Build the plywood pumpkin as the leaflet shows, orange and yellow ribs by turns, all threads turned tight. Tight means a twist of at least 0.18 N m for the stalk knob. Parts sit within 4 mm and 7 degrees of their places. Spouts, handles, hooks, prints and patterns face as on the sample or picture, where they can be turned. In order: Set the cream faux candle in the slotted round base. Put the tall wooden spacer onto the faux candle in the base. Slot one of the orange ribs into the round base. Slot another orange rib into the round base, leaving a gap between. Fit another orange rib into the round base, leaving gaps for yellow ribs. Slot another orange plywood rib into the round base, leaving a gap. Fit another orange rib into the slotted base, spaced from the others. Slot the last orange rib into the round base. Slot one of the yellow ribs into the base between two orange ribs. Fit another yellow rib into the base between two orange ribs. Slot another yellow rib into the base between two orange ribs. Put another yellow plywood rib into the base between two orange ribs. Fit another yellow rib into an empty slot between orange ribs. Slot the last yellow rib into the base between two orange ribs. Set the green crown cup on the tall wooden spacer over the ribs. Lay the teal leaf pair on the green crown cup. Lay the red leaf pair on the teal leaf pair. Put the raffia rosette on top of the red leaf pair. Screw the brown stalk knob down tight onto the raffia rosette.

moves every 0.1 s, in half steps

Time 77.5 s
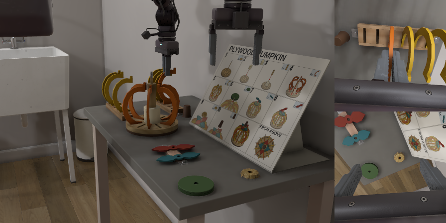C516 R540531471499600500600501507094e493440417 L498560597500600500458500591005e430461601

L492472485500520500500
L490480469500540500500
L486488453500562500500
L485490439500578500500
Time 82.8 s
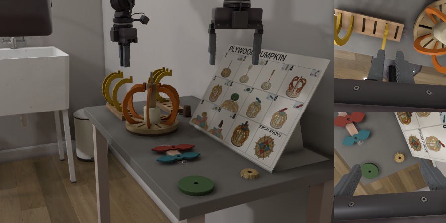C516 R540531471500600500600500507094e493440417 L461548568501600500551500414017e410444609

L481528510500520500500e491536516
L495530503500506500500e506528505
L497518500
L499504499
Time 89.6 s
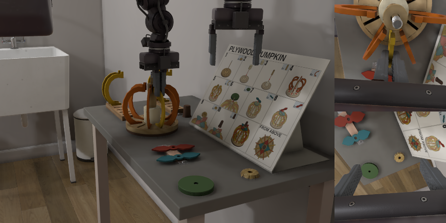C516 R540531471499600500600500507094e493440417 L493563522500600500591500542005e450455569

L497500500500500500512
hold
hold
hold
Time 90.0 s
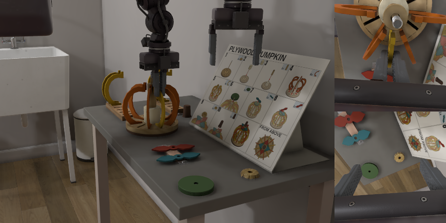C516 R540531471499600500600500507094e493440417 L493563522500600500591500542015e450455569

hold
hold
L497496503
L497482503
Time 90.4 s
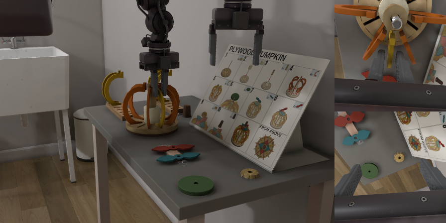C516 R540531471499600500600501507094e493440417 L493563522500600500591500542017e450455569

L497464500e494476500
L496434502500502500500e487456502
L493410507500504500500
L479414527500516500500
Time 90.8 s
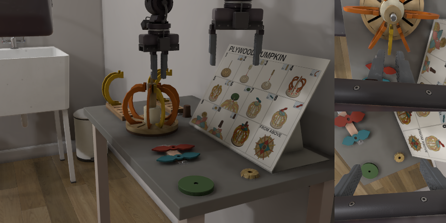C516 R540531471499600500600501507094e493440417 L493547523500600500592500540017e447446571

L464438553500532500500
L448472580500550500500
L438500597500560500500e440470567
L431512605500564500500e435476568
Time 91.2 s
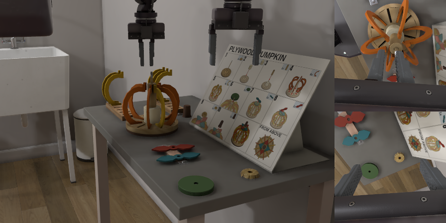C516 R540531471499600500600501507094e493440417 L481543541500600500600500502017e435437585

L430512604500566500500e433480561
L431514602500566500500e428500570
L433514603501566501500e420538587
L431514605501568501500e409562591
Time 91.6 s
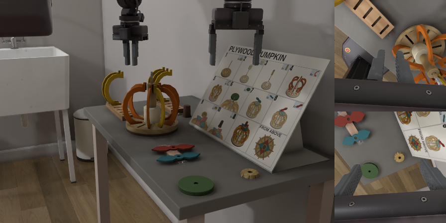C516 R540531471499600500600501507094e493440417 L467546564500600500588500453017e418438602

L430514606500568500500e401562576
L431516605500566500500e396556560
L433514601501564501500
L443512583501554501500
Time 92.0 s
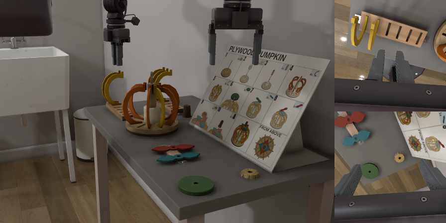C516 R540531472500600500600500507094e493440417 L452549586500600500556500417017e394449616

L459512562500542500500e437532517
L477520535501524499500e471534509
L491524513503508500500
L500514503501502501500
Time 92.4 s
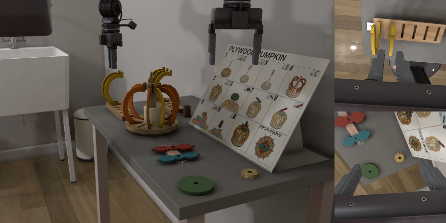C516 R540531472500600500600500507094e493440417 L448554593500600500543500410017e385455618

hold
hold
L497498497
hold
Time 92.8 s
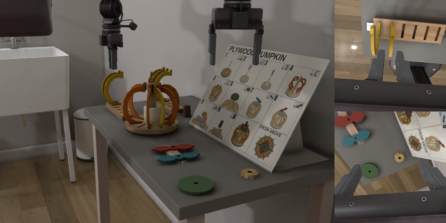C516 R540531471500600500600500507094e493440417 L448554593500600500543500410017e385455618

hold
L500500497
hold
hold
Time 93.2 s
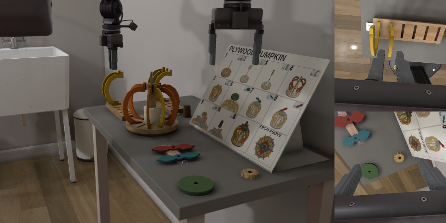C516 R540531472500600500600500507094e493440417 L448554593500600500543500410017e386455618

hold
L499518499
L499536499e509526505
L497544497e507540507
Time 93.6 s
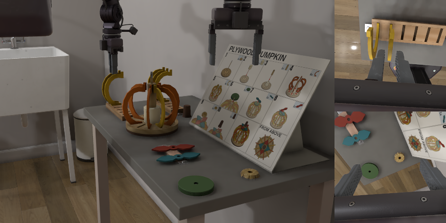C516 R540531471500600500600500507094e493440417 L448558593500600500543500410017e387457618

L499542499500500500483e509536505
L499524499
hold
hold
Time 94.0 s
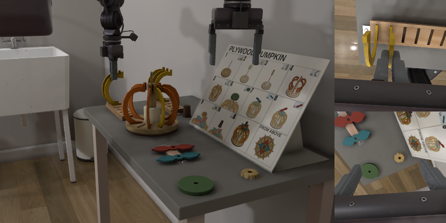C516 R540531472500600500600500507094e493440417 L448564592500600500543500410006e387462619

hold
L497500500
L497498500
L499484499
L499466499
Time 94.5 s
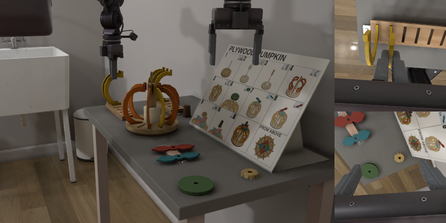C516 R540531472500600500600500507094e493440417 L448564593500600500543500410005e387462619

L499440499
L498414496
L505396483500496500500e494458495
L512390465500492500500e516432485
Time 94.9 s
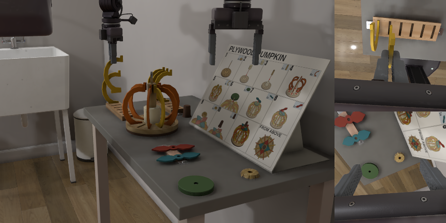C516 R540531472500600500600500507094e493440417 L449546591500600500544500410005e383456618

L525404439500488500500e542420476
L537424413500482500500e567418466
L543440397500478500500e582428458
L546450391499478501500e586430448
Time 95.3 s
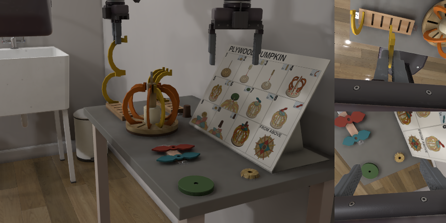C516 R540531471500600500600500507094e493440417 L456528574500600501555500417005e395439612

L544456390499478501500e584440441
L544456390499476499500e581456438
L544456390499476499500e580468437
L546460391499476499500e573462423
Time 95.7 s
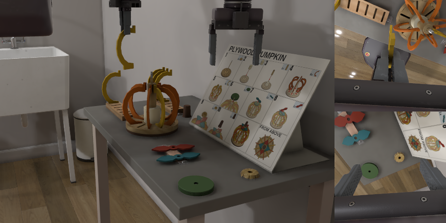C516 R540531471500600500600500507094e493440417 L467518550500600501569501427005e413428598

L544482392499476499500e573472418
L542508395499478499500e577496421
L533548414499482499500
L525586442499486499500
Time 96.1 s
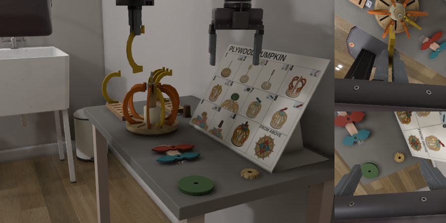C516 R540531471500600500600500507094e493440417 L476520528500600501580501440005e429426582

L514610469499492499500
L502620491
L499618501
L497608503
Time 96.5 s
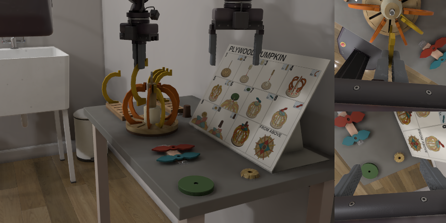C516 R540531471500600500600500507094e493440417 L478545523500600500582500442005e441440578

L497578503
L495548503
L496522502
hold
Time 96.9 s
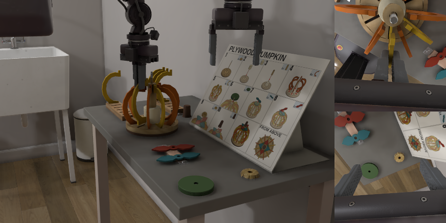C516 R540531471499600500600500507094e493440417 L478558523500600500582500442005e445448577

hold
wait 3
L497498503
hold
hold
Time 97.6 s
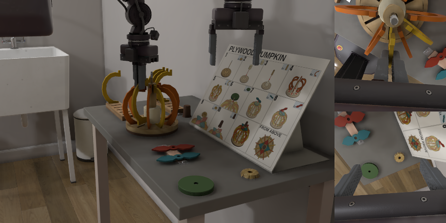C516 R540531471499600500600501507094e493440417 L478558523500600500582500442005e445448577

hold
L496500502
L494502500
L494506500
L497508500
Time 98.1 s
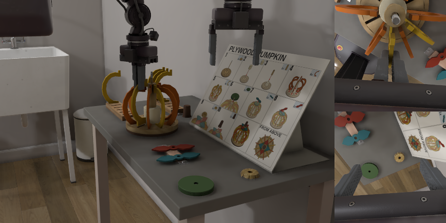C516 R540531471499600500600500507094e493440417 L478559523500600500582500442005e445449577

L499508501
L497508500
L497510500
L497510500
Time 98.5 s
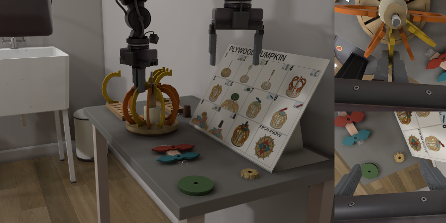C516 R540531471499600500600500507094e493440417 L478561523500600500582500442005e446450577

L497508500
L496508502
L496506502
hold
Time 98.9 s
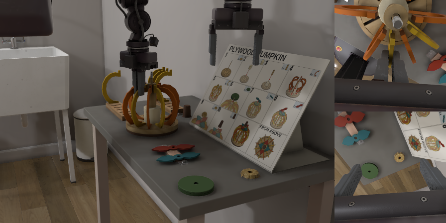C516 R540531471499600500600500507094e493440417 L478563524500600500582500442005e446451577

L499500501
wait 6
L497498500500500500512
hold
hold
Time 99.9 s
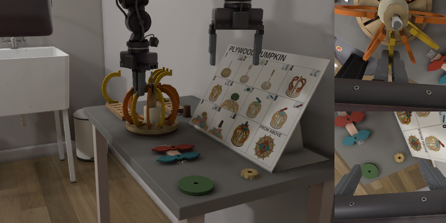C516 R540531471499600500600501507094e493440417 L478563524500600500582500442005e446451576

hold
hold
hold
L497494500
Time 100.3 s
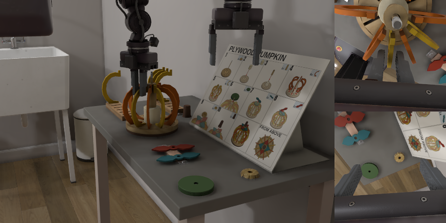C516 R540531471499600500600500507094e493440417 L478563523500600500582500442017e446451576

L497480500
L497456503
L497424503
L500410516500502500500
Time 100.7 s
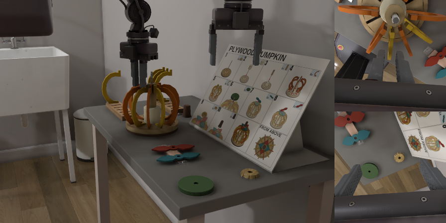C516 R540531471499600500600501507094e493440417 L478553524500600500582500442017e443446578

L504422541500506500500
L511448569500512500500e461462532
L517480598500518500500
L521504615500520500500
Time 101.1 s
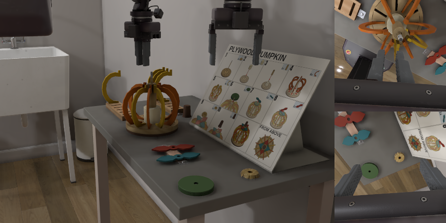C516 R540531471500600500600500507094e493440417 L481542538500600500576500435017e434438586

L522514621500522500500
L523514622500522500500
L522512621500522500500e477520535
L522512621501522499500e478536540
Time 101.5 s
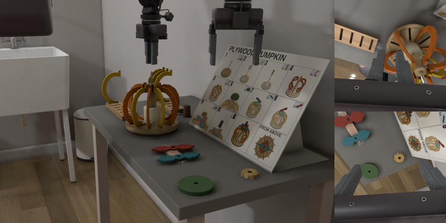C516 R540531471499600500600501507094e493440417 L486545564500600499565500424017e427440596

L522514621501522499500e483548538
L522514621500522500500e492546527
L522514621500522500500e498538517
L520514611501520499500e505528507
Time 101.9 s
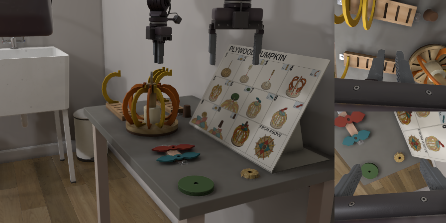C516 R540531471500600500600500507094e493440417 L491548588500600499553500415017e423449603

L515512588501516499500e509528502
L511512560501512499500e513532501
L505520531
L499522510
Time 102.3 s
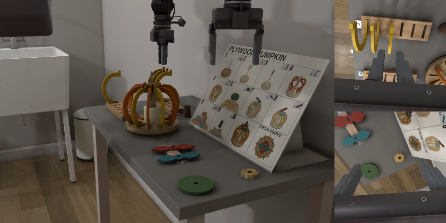C516 R540531471500600500600500507094e493440417 L494552605500600499544499410017e424454604

L497512500
L499502499
hold
L497498500500502500500
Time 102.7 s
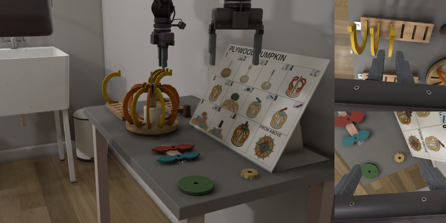C516 R540531471500600500600500507094e493440417 L495554606500600500544500410017e425455604

hold
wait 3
L497500497
hold
L497498497
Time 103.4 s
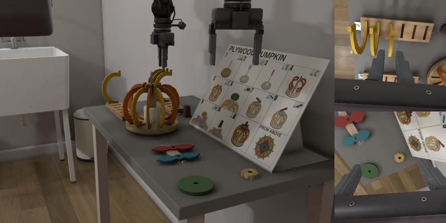C516 R540531471500600500600500507094e493440417 L495554606500600500543500410017e425455604

hold
hold
L497518500
L497538500
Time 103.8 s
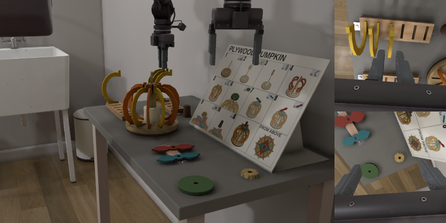C516 R540531471500600500600500507094e493440417 L494557605500600500543500410017e425456604

L496548499
L499542499500500500483e514542496
L499524499
hold
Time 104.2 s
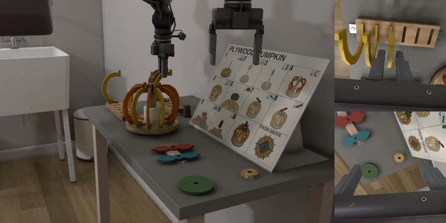C516 R540531472500600500600500507094e493439417 L495564605500600500543500410009e426462604

hold
hold
hold
L497496500
L497484500
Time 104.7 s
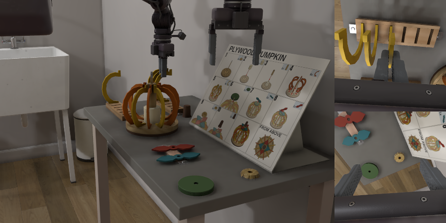C516 R540531471500600500600500507094e493439417 L495564605500600500543500410005e426462604

L497472497500498500500
L498460487500488500500
L498456475500474500500
L501452453500452500500
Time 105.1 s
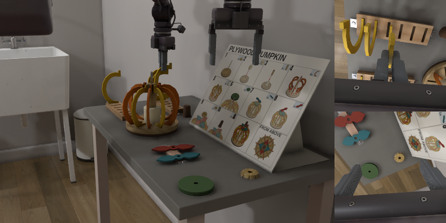C516 R540531471500600500600500507094e493439417 L495556603500600500552500414005e425459604

L504448435500430500500
L505442422500418500500e517474481
L506440415500412500500e521452470
L506438415500410500500e525448463
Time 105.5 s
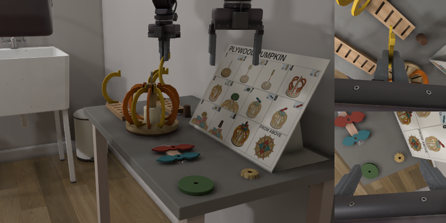C516 R540531471499600500600501507094e493440417 L497544587501600500590500457005e426452602

L506438415499410501500e526450459
L506440415499408501500e525448453
L506440415499408501500e524452452
L505440416500408500500e521454449
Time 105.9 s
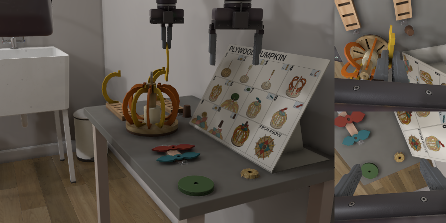C516 R540531471499600500600501507094e493440417 L499531568500600500597500524005e431441593

L506440417500408500500e519454445
L505442416499410499500e519458442
L505450416499410499500e516464442
L505472419500412500500e524486449
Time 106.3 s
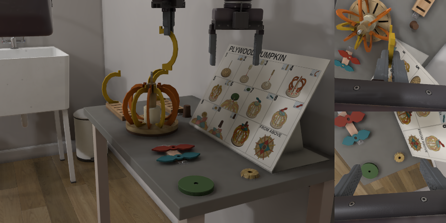C516 R540531471499600500600501507094e493440417 L500519549500600500560500580005e434431581

L505500427499418501500e535520464
L503544442497434500500
L502582459499452499500
L500604479499474499500
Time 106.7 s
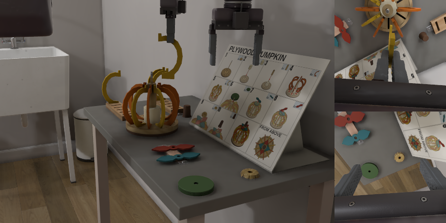C516 R540531471499600500600501507094e493440417 L502527535499600500513500599005e441439576

L498614493500490500500
L496614499e527564494
L494604500e521554492
L497574500500500497500
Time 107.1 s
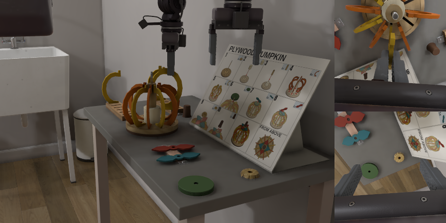C516 R540531471500600500600500507094e493440417 L502552534499600500509500600005e447452575

L499544501
L497518503
L496504502
hold
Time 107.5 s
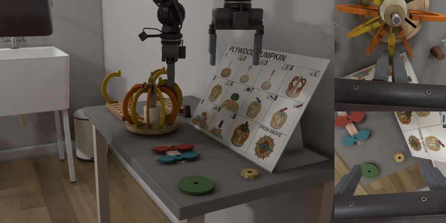C516 R540531471500600500600500507094e493440417 L502558535500600500509500600005e448456575

hold
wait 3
L497496503
hold
hold
